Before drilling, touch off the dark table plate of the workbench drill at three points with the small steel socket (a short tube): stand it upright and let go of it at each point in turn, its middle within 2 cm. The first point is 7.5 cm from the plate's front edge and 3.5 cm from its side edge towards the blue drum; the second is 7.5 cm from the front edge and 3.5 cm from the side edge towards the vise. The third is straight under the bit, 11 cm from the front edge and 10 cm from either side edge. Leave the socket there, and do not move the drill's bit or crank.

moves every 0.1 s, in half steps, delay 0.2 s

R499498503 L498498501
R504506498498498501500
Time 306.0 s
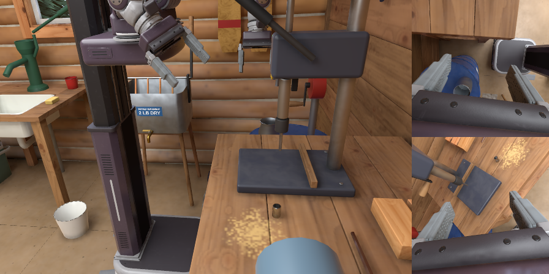C526 R489541425564571469429537440094e450432457 L540563509495594467403503524094e509452546

R512516487497494504500
R521532476497490508500
R532546466497486511494
R542556459493482513500
R546562454491480513491
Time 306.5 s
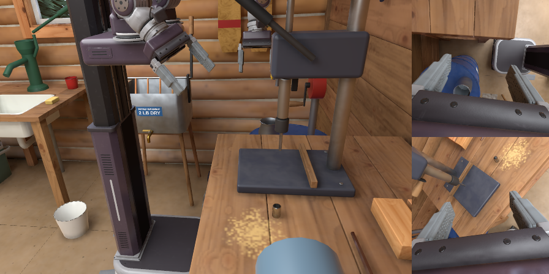C526 R493546421562573472432534435088e453435452 L540563509495594467403503524094e509452546

R545564452494480514500
R543564451494480514492
R543562453491480513500
R545562452491480513492
R544562450492480515500
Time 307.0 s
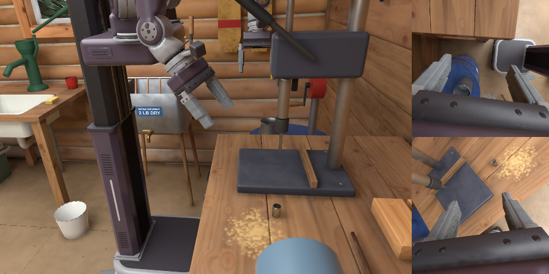C526 R506564407557580480442521421071e465450435 L540563508495594467403503524094e509452546

R544562450492480515491
R544562450491480513500
R544564450491482513496
R543562453491482513500
R541558457491482513500
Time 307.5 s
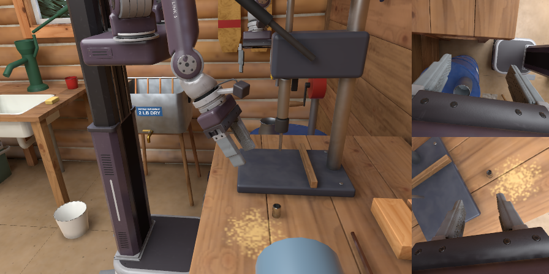C526 R519583393549586485457509410050e477466423 L540563508495594467403503524094e509452546

R532548466492484511500
R522536477494490505500
R514520488495494503500
R504504495496498502500
hold
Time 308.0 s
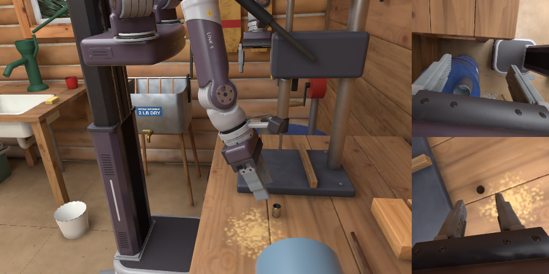C526 R528597384542590487469501405050e487482416 L541563508495594467403503524094e509452546

hold
hold
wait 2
R496496505
hold
hold
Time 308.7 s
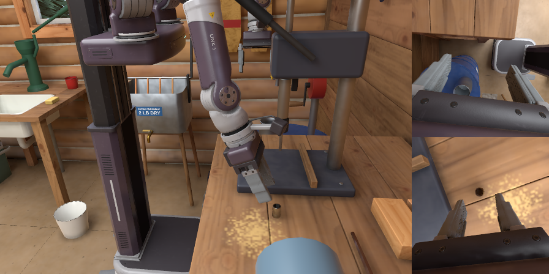C526 R528598383542590487470500405050e487483416 L540563508495594467403503524094e509452546

hold
R506512499
R516530496
R522542495
R525544496
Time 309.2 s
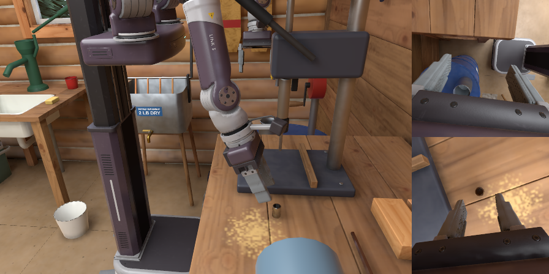C526 R529599383542590487470500405050e488484416 L540563509495594467403503524094e509452546

R519534497
R511522499
R504508500
hold
hold
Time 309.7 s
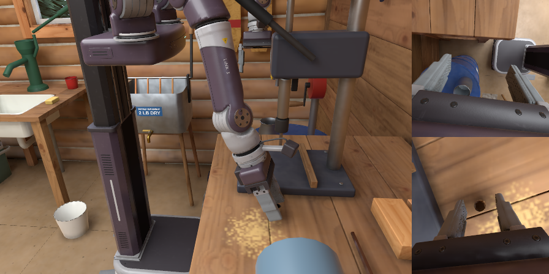C526 R534609381541590487470500405050e491495415 L541563508495594467403503524094e509451546

hold
R498498501500500500462
hold
R497498504
hold
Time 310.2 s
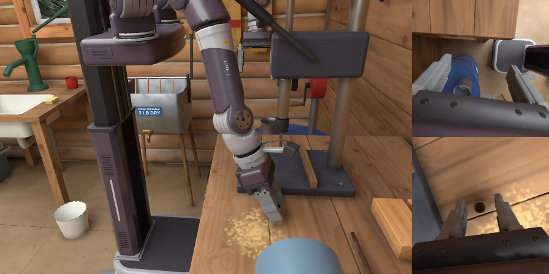C526 R535609381542590487470500405032e492496415 L540563508495594467403503524094e509452546

R497494504
R495482503500500500493
R491468505500500500504
R484464508
R478468509
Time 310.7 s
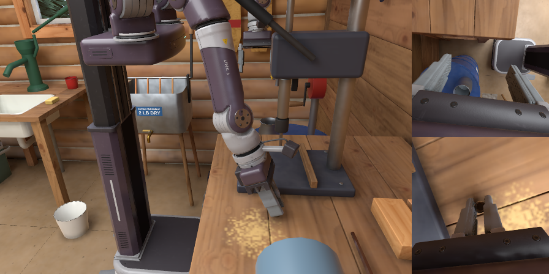C526 R534608381542590487469500405017e491494415 L540563508495594467403503524094e509452546

R483480506
R494492505
hold
hold
hold
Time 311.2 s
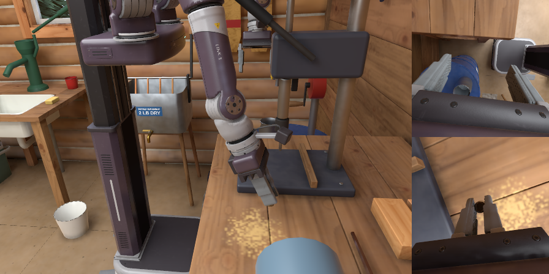C526 R531602382542590487469500405016e489488416 L540563509495594467403503524094e509452546

hold
hold
hold
R492496520
R487494540
R479492565
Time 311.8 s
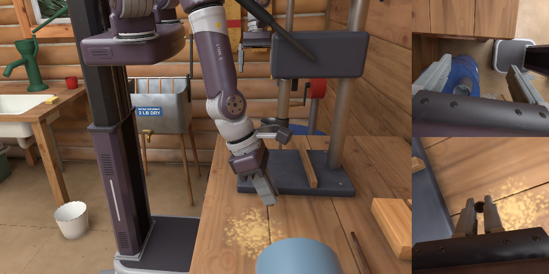C526 R531602382542590487470500405016e489488416 L540563508495594467403503524094e509452546

R476490584e494482541
R474492594e494482550 Le502498499
R475494596503496501500e486488561 Le504500498
R481494599502486499500e481494564 Le504500498
R488494600502474499500e483494560 Le504500498
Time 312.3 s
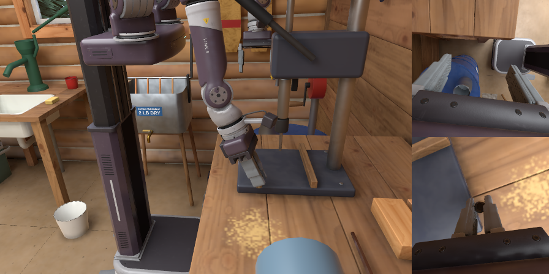C526 R527600400542590486469499405016e488483427 L540563509494594467403503524094e509451546

R495494601502468499500e486496556 Le504500498
R503496599502464499500e497498551
R520498596502464499500
R536500587502464499500
R548506568502466499500
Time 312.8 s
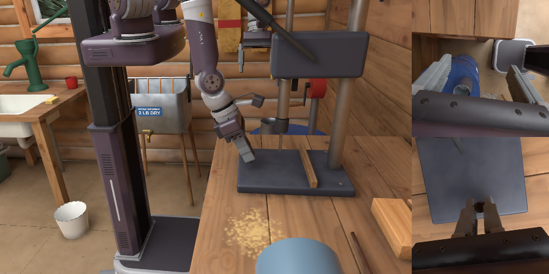C526 R525599427544590496492499400016e484482444 L540563508495594467403503524094e509451545

R551510548502472499500
R538512526500480500500
R520512512500488500500
R507506505
R501500502499498498534
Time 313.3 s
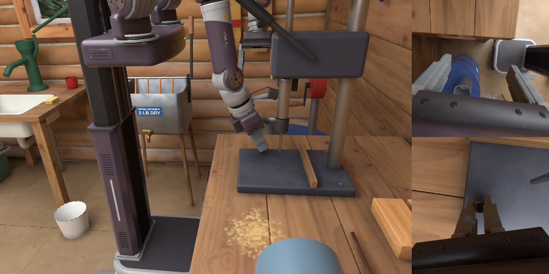C526 R537602442543590508519500402016e493484449 L541563508495594467403503524094e509451545

hold
hold
hold
hold
hold
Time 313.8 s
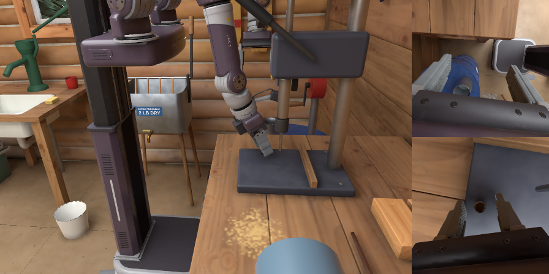C526 R538603443543590509522500402050e494486449 L540563509495594467403503524094e509451545

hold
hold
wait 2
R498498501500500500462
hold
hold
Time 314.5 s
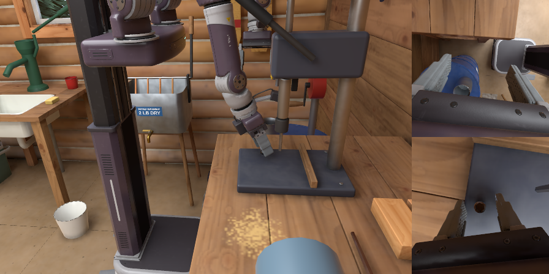C526 R538603443543590509522500402048e494486449 L540563509495594467403503524094e509451545

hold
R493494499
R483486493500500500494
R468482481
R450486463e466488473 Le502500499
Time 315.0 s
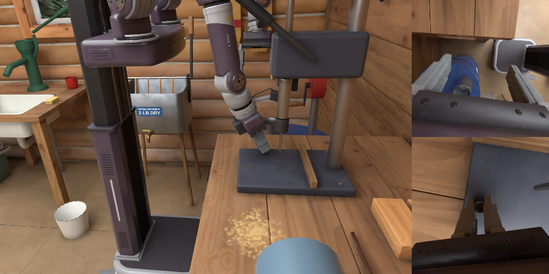C526 R537602442543590509522500402017e494485449 L540563508494594467403503524094e509451545

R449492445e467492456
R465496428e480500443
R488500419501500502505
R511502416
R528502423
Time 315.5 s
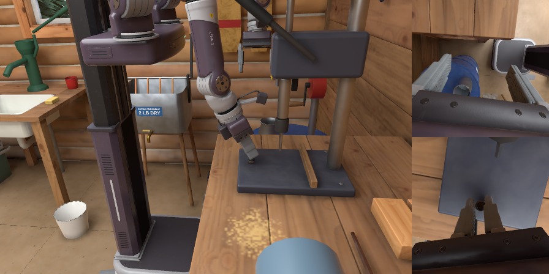C526 R527600427543590510522500402017e486482439 L540563509495594467403503524094e510451545

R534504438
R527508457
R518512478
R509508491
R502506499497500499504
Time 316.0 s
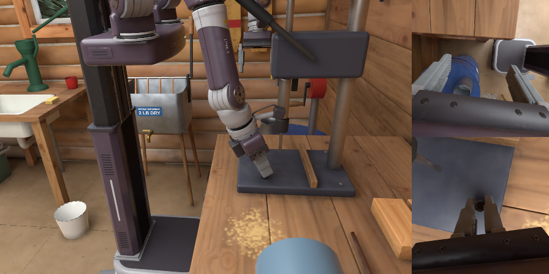C526 R533602410543590511522501402016e490487426 L540563508495594467403503524094e510451545

R500506500498502501534
hold
R501506502500500500500
hold
hold
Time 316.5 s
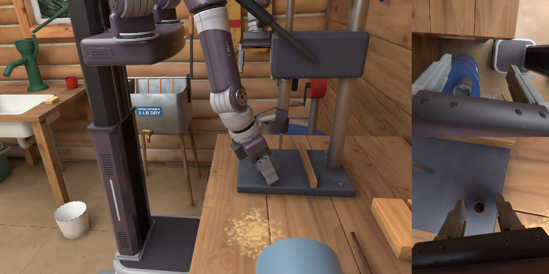C526 R534604409543590510521500402051e491488426 L541563508494594467403503524094e510451545

hold
hold
R498498501
hold
R499498503501500493500
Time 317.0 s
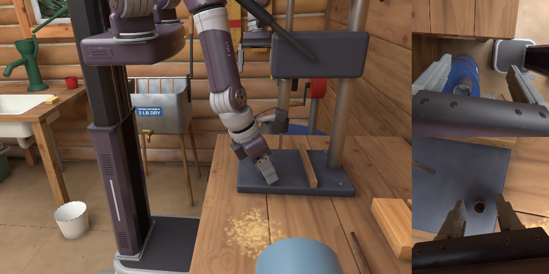C526 R534603409543590510521500402051e490489426 L540563509495594467403503524094e510451545

R500494504503500480500
R502492504508500471500
R504492503508500467500
R502496504508500467500
R504496503508500467500
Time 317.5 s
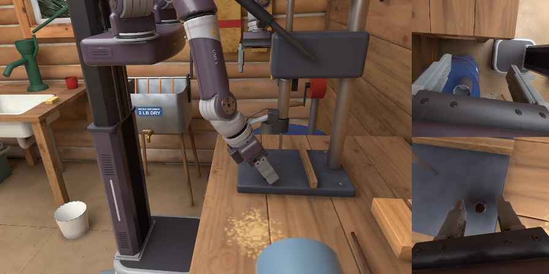C526 R535603409556582513521500402051e486492425 L540563509495594467403503524094e510451545

R504498503508500467500
R504498503508500467500
R500498504507500474500
hold
hold
